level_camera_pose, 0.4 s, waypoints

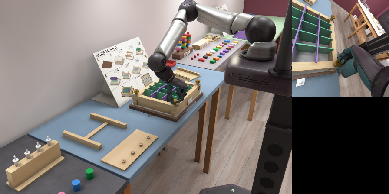R 141 578 1159, 1 100 0, 88 0 48, 19, tips 11 28 123, 21 66 125, 5 58 123, -10 43 56, -22 41 51. Base. Camera 1524, 0 44 90, 100 -1 0
R535644540501600500588500548019t500500500i500500500m500500500r500500500l500500500 B500500500

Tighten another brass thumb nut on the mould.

R535644541500600500588500547038t506492501i502506500m501517502r500498508l500498505
